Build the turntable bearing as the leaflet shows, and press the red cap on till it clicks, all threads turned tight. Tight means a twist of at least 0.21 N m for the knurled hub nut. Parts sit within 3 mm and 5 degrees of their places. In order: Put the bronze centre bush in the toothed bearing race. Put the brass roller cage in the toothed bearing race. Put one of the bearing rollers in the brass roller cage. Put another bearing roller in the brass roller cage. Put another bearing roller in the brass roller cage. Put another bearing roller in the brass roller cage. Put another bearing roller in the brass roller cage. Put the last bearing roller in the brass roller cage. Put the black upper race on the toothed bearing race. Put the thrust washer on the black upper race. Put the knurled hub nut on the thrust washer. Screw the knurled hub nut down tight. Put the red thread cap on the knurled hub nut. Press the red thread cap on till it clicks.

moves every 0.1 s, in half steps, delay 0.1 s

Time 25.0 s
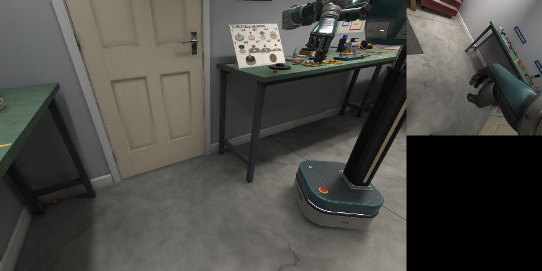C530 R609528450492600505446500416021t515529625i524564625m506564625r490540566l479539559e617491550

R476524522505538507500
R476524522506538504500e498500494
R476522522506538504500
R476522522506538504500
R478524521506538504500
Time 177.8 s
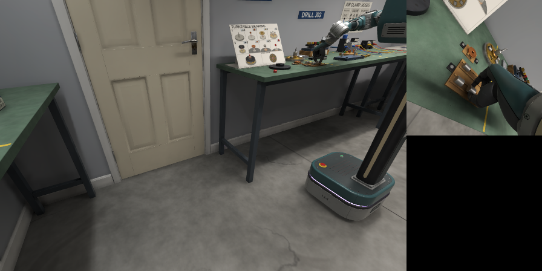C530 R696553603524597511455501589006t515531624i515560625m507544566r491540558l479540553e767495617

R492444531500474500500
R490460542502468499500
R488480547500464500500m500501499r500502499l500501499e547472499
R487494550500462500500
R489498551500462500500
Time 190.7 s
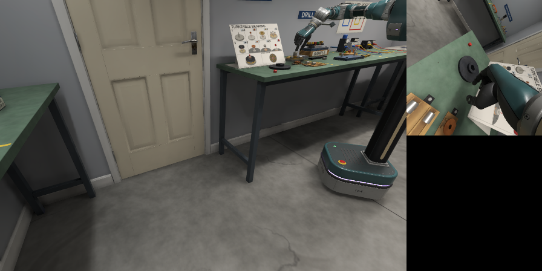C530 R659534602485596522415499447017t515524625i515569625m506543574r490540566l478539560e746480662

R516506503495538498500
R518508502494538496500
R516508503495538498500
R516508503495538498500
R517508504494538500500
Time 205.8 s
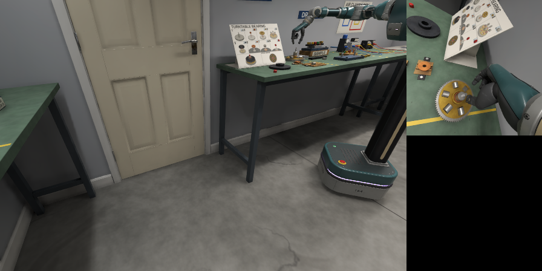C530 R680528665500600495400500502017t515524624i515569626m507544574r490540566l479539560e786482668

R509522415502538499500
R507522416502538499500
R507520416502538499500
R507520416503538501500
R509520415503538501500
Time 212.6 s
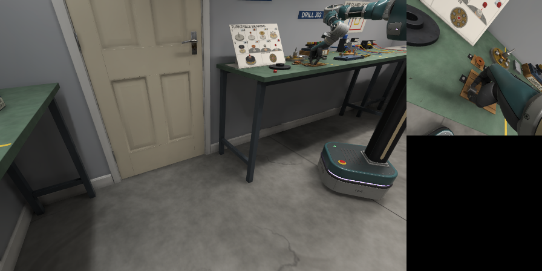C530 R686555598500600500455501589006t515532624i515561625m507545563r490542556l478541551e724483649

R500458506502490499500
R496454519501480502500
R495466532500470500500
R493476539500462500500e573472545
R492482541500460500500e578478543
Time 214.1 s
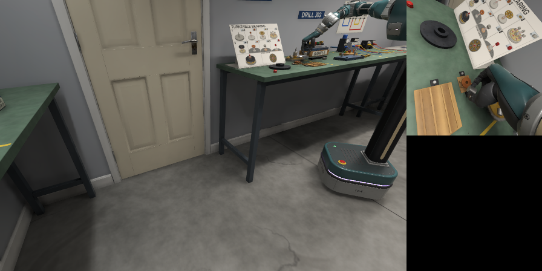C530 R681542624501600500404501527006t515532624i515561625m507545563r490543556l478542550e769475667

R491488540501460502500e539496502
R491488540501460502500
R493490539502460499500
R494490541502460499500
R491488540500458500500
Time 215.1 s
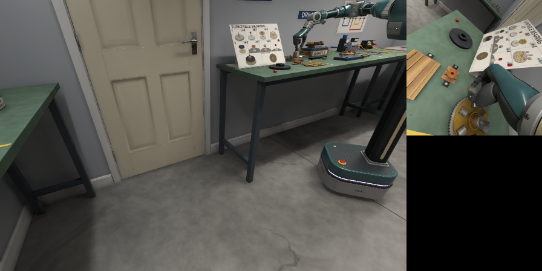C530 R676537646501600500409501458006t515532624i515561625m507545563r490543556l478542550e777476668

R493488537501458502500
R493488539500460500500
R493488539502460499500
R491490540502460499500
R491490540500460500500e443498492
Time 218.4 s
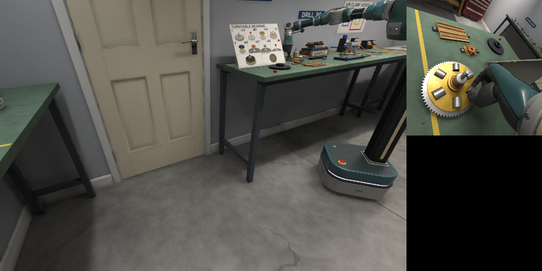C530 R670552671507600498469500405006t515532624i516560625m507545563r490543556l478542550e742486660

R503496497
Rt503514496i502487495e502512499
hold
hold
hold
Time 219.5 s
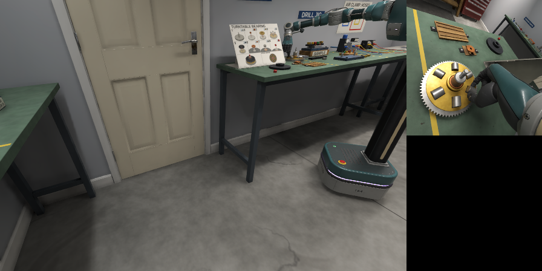C530 R670552671507600497468500405006t516531624i517560625m507545563r490543556l478542550e741487660

hold
R501500497
hold
hold
Rt500507498i500493498
Rt500499500i500499500
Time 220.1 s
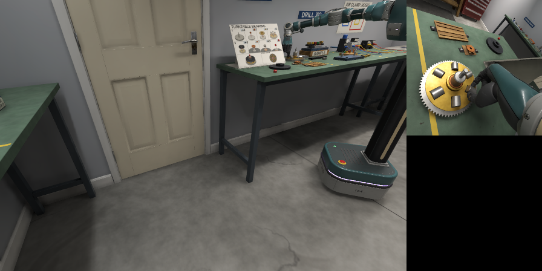C530 R669552671507600497468500405006t517531624i517560624m507545563r490543556l478542550e740487659

Ri500501500
Rt500499500i500502500
Rt500499500i500502500
Rt500497500i500503500m500500501
Rt499497500i499503500m500499505r500499502l500499501
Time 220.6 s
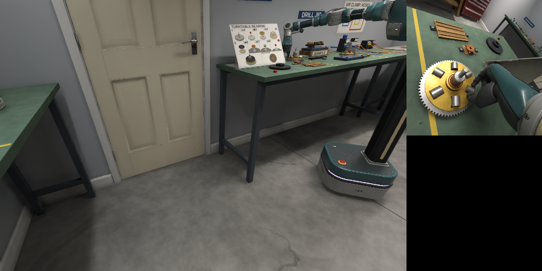C530 R669552671507600497468500405009t517529624i517562625m507545563r490543556l478542550e740487659

Ri499504500m500498507r500498506l501498505
Rm499499507r500498504l500498504
Rt499499500m499500506r500498507l501499506
Rm499501504
Rm500500502r500499504l501499504
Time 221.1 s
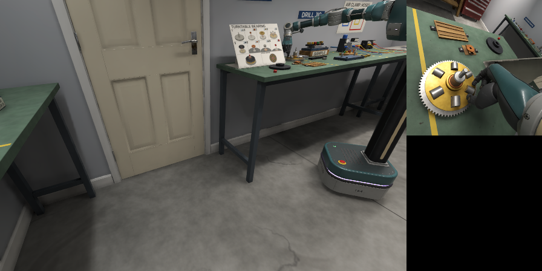C530 R669552671507600497468500405014t516526624i516567625m506543571r490541561l478540555e740487659

Ri499500500m500500502r500500502l500500502
Rl500500501
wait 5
R502484495
R502468495
R501460497
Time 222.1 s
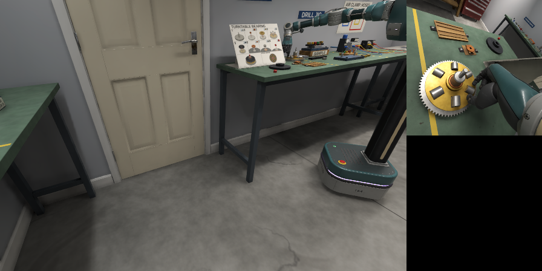C530 R669551671507600497468500405014t515526624i515568625m506543574r490540566l479539559e740487659

R501464497
R503476497
R503490497
hold
hold
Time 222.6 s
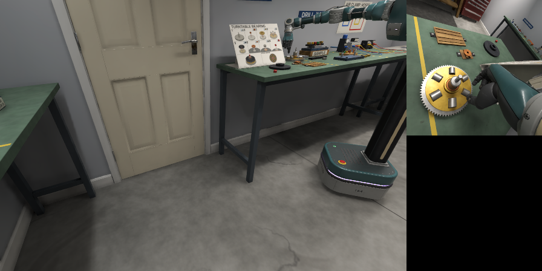C530 R669544671507600497468500405014t515526624i515568625m506543574r490540566l479539559e742484660

hold
Rt500496501i500506501m500500504
Rt499484503i501516503m499505522
Rt500472501i504528501m498527543
Rt500469498i508529498m499552544
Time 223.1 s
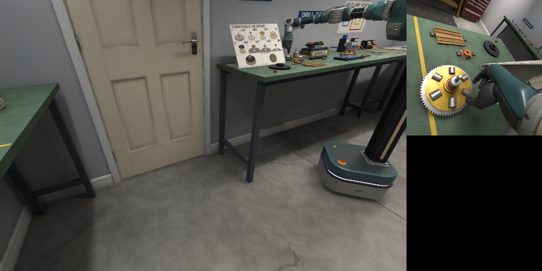C530 R669544671507600497468500405032t515515626i516580627m506544589r490540566l479539559e741484660

Rt501477496i506521496m501552526
Rt500488497i505510498m502537507
Rm502517500
hold
hold
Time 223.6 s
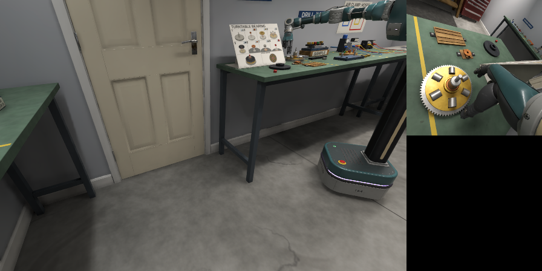C530 R669544671507600497468500405096t515488623i524606624m506605626r490540566l479539559e741484660

Rm500501500
hold
R502488495
R501468491
R499452475500504500500
R494450445501508502500e524470512
R488464417501510502500t500510502i500492502m500495500e530472512
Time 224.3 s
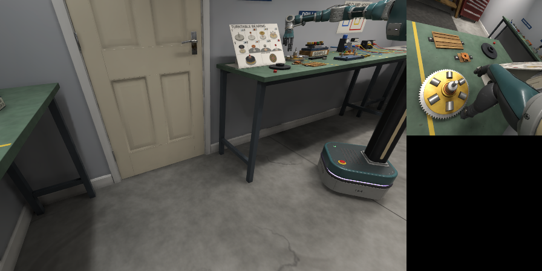C530 R669538668507600497466500406096t515488623i524606624m507606626r490540566l479539559e743482661

R481484400501512502500t500516502i500486502m500489500e523484509
R475502394501516502500i500486501m500489500e515498505
R469510394501518502500t500504500m500489500e504500500
R463510396499518503500t500502499i500499499m500495500e490498495
R459510398499518503500i500499500m500496500e477500491
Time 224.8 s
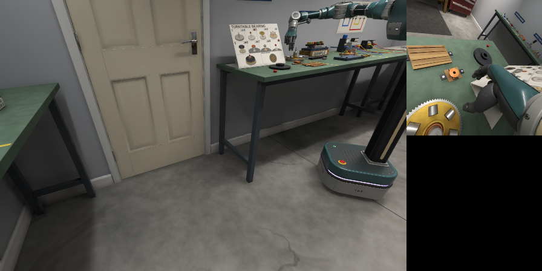C530 R662536643505600497454500411074t515502625i524590626m507592625r490540566l479539559e749478663

R455510397500520504500t500505500e470496488
R454510400501520504500t500501500i500499500
R450510401501520504500m500499500
R449510404501520504500e447492473
R449512404501520504500e443490468
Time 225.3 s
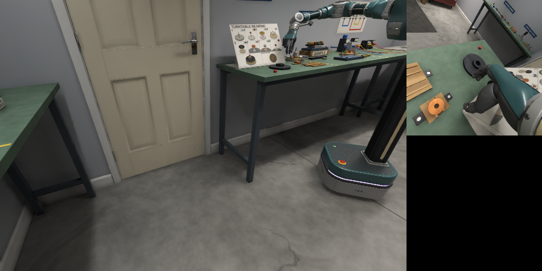C530 R650539618502600497440499420070t515505624i524589626m507590626r490540566l479539559e740476659

R447510405501520504500e441486463
R443512406501522504500e435484454
R436512411501522504500e430486445
R432512423501522504500e432486440
R431514441501520504500e437498441
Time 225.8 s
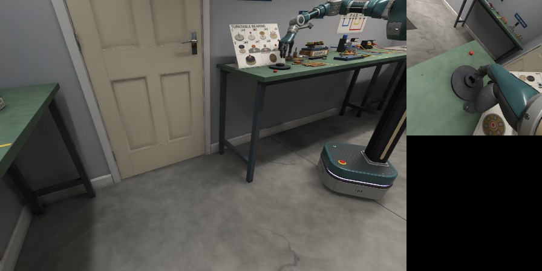C530 R634543595500600498426499432070t515504624i524589626m507590626r490540566l479539559e724472648

R442518460501516504500e449506449
R466524477501510502500e466514466
R488524490e483514483
hold
hold
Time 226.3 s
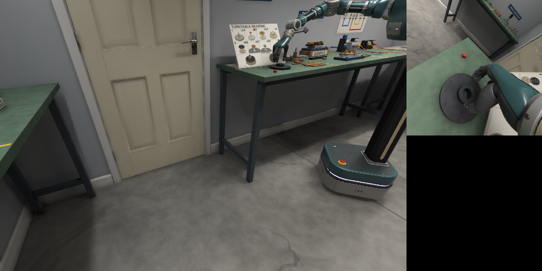C530 R624548588498600499420498440070t515504624i524589626m507590626r490540566l479539559e713472638

hold
hold
R501500497
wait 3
R504500499
R506504500
R509506501
R509508501
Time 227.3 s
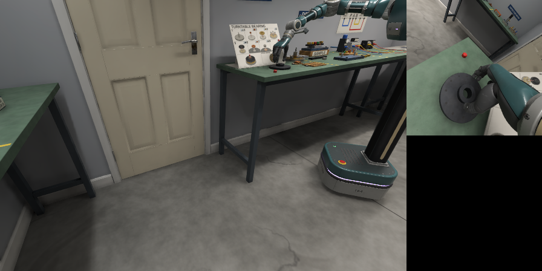C530 R624548588498600499420498440070t515504624i524589626m507590626r490540566l479539559e713472638

R506508500
R504510499498500501500
R504510499
R504510499500502500500
R503510497
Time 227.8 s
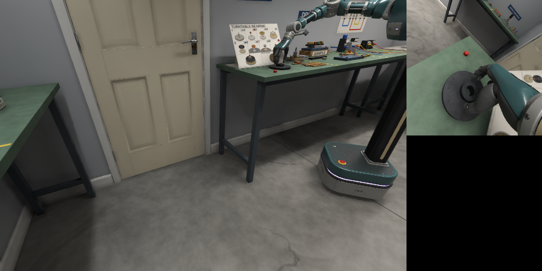C530 R625551589498600498420497440070t515504624i524589626m507590626r490540566l479539559e714474639

R500510496
R501510497
R501510497
R503510497
R501510497
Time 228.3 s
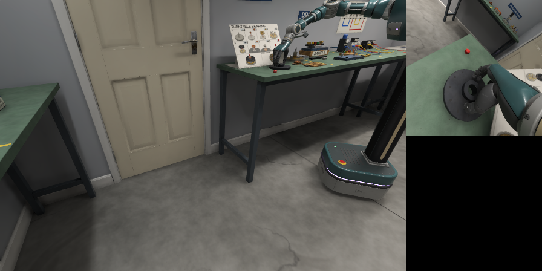C530 R625554589498600498420497441070t515504624i524589626m507590626r490540566l479539559e714475639

R501498497
hold
hold
hold
hold
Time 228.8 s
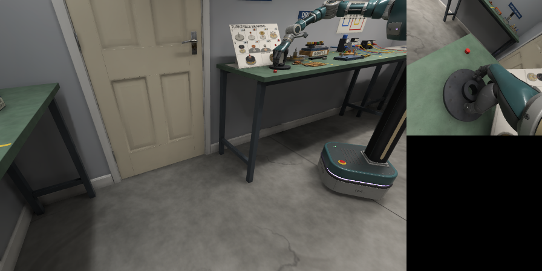C530 R625554589498600498420498441070t515504624i524589626m507590626r490540566l479539559e713476638

hold
Rt500503500i500498500m500498500
R503500497t500509500i500493500m500492500
Rt500513500i500489500m500488500
Rt500512500i500489500m500488500
R501500497t500511500i500488500m500488500
Rt500504500i500499500m500498499
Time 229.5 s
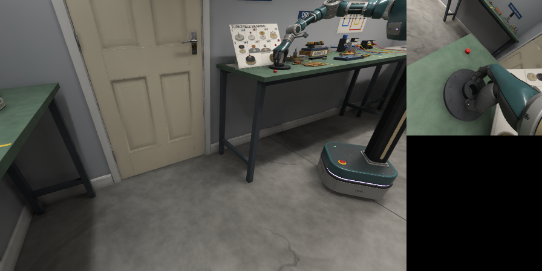C530 R626554589498600498420498441050t515514624i524579626m506579626r490540566l479539559e714476639

Rt501521496i499492498m499491496r500500498l500500498
Rt503537490i498485497m499484494r500500497
Rt504542487i498481496m499481494r500500497l501500497
Rt504543486i498478495m500478493r500500497
Rm500477493r500500497l501501498
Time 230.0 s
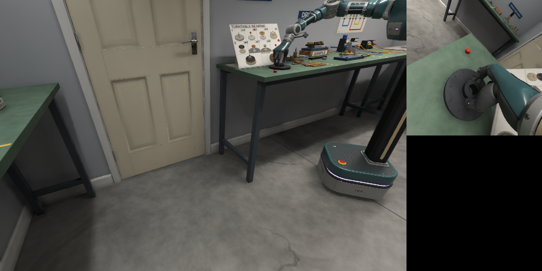C530 R626554589498600499420498441046t515516624i524577625m506577625r490540563l479539557e713476638

Rt504542485r500500497l500500498
Rr500500497l500500498
R501496497
R503478497r500501497l500501498
R506452500
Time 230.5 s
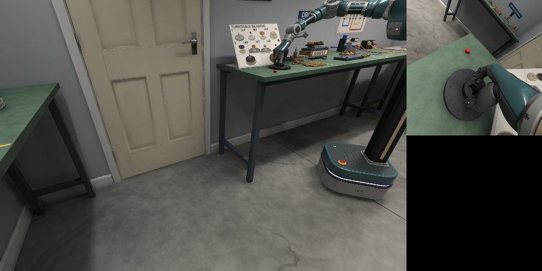C530 R625554589498600499420498441046t515516624i524577625m506577625r490540559l479540554e713476638

R524424508
R548412520501504502500r499501499l500501499e546440536
R574428536500508500500e565440548
R586452553500510500500e578452554
R586472570499510498500i497478495r500502499l500501499e588474558
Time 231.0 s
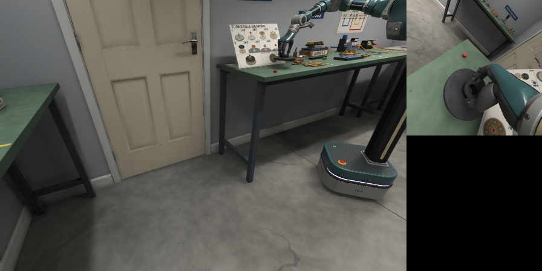C530 R634539593497600499418497443046t515516624i525577625m506577625r490541557l478541552e723464646

R577472580500508500500e592490557
R572472584500508500500e595502554
R569472587500508500500e595510547
R567474588499508498500e599530546
R566474590500508500500
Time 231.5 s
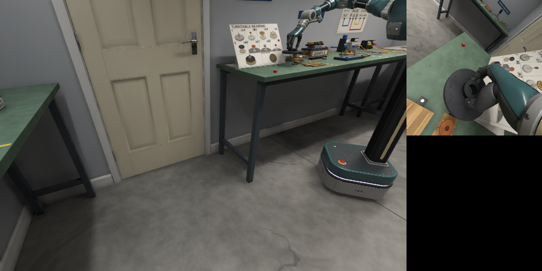C530 R654533614497600498414497449046t515516624i524577625m506577626r490543556l478542551e747461660

R567474592502510499500
R564472591502510499500
R560472591500508500500
R555474595500508500500
R549476601500508500500e563518504
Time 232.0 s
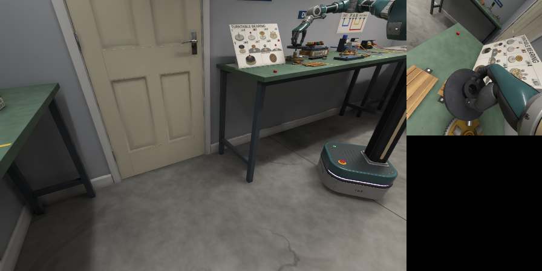C530 R670527638497600498410497456046t515516624i524577625m506577626r490543556l478542551e772469667

R541476602501506497500
R534480596501506497500
R526486586500506500500
R518500559
R509512531
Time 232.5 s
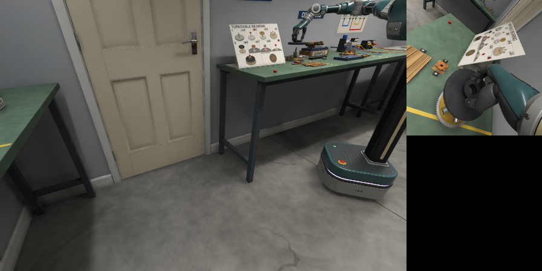C530 R680523663497600498408497462046t515516624i524577625m506577626r490543556l478542551e784473667

R505512507502500499500
hold
hold
hold
hold
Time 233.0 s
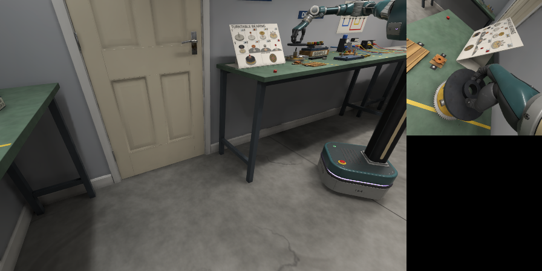C530 R681526668497600499407497462046t515516624i524577625m506577626r490543556l478542551e785475668

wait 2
R502506495
R506518493
R507532495
R503534497
R501532497
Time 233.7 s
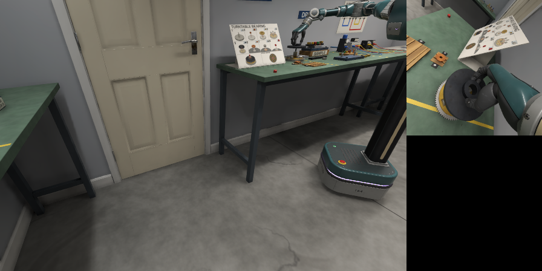C530 R682531667497600499407497462046t515516624i524577625m506577626r490543556l478542551e785476668

R500524496
R503510497
R503500497
hold
hold
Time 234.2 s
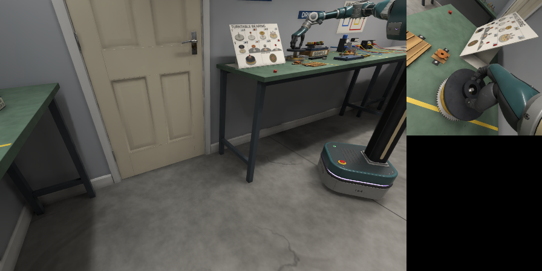C530 R682536667497600499407497462046t515516624i524577625m506577626r490543556l478542551e785477668

R501496497t503543485
R501500497
R500504496
R500506496
R503506497
R503506497
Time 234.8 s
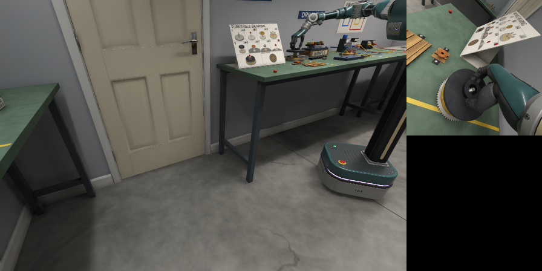C530 R682538667497600499407497462046t514516624i524577625m506577626r490543556l478542551e784477668

R503506497
R501506497
R501506497
R501506497
R501504497e496496500
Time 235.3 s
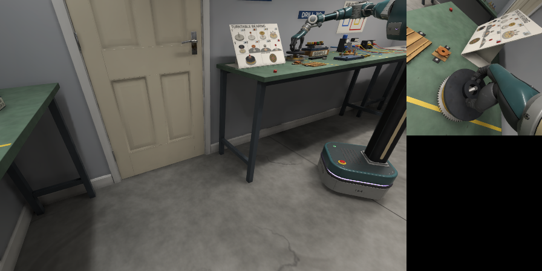C530 R682541668497600499407497462046t514516624i524577625m506577626r490543556l478542551e784477668

R501504497e494496500
R500504496e494496500
R502506495
R503506497
R503506497
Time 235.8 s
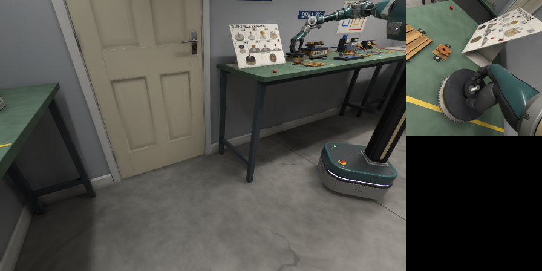C530 R682544667497600499407497462046t514516624i524577625m506577626r490543556l478542551e783477668

R501506497
R501504497
R501508497
R501512497
R501496497
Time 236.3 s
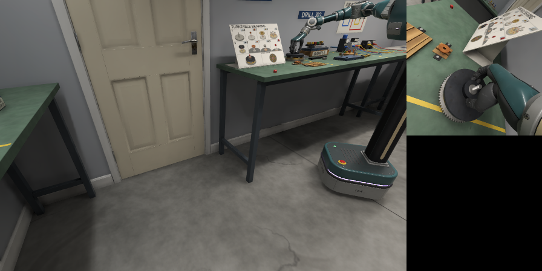C530 R682545667497600499407497463046t514516624i524577625m506577626r490543556l478542551e783477668

hold
hold
hold
hold
hold
R501494497
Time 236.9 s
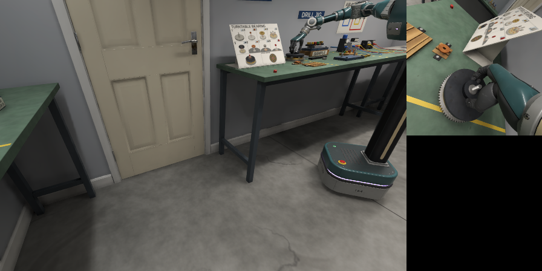C530 R682545668497600499407497462046t514516624i524577625m506577626r490543556l478542551e783477668

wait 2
Rt505543485
hold
R501498497t503525495i498488498m500487497
Rt500502500i500499500m500499500
Rt499499500i500501500m500501500
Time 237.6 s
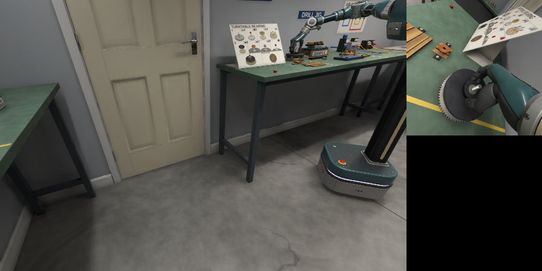C530 R682545668497600499407497462046t515516624i524577625m506577626r490543556l478542551e783477668

Rt499499500i500501500m500501500
Rt500499500i500502500m500502500
Rt500499500i500502500m500502500
Rt500493499i500507500m500507499r500499502l500499501
Rt500492499i500509499m500508499r500498506l501498505
Rt500495500i499505500m500505500r500499504l501497505
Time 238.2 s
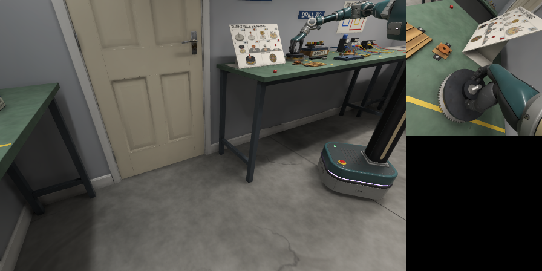C530 R682545668497600499407497462056t515511625i524582626m506582626r490543556l478542551e783477668

Rm500501500r500497504l500499504
Rt500501500r500498504l500500503
Ri500499500
hold
Rr500500502l500500501
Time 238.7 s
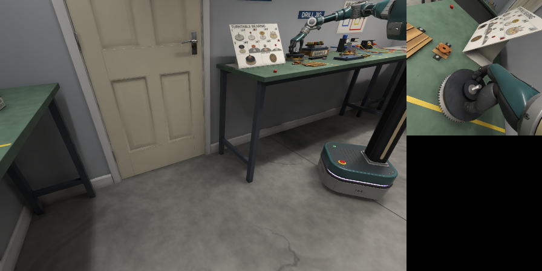C530 R682545668497600499407497462065t515507624i524586626m506587625r490539564l478540558e783477668

hold
R502488495r500501501
R501468491r500501501l501499501
R496454472
R486460439500496500500
R476480409t500506500i500496500m500495500
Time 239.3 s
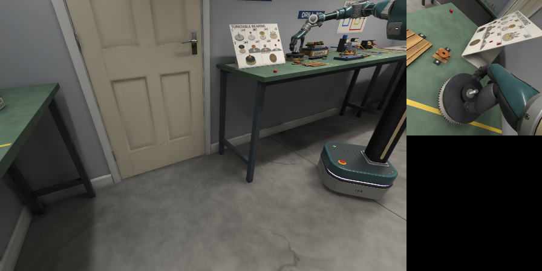C530 R681539664497600499407497462064t515507624i524586626m506587625r490540566l479539559e784476668

R470504394502494499500e466484500
R471522389502494499500t500506500i500495500m500495500e452482499
R473530390500494500500t500501500i500499500m500499500e448494498
R473532395500494500500t501510499i500495499m500495499r500500499l500500499e448502498
R477532404500494500500t500501500i500498500m500498500r499500500l500500501e440502495
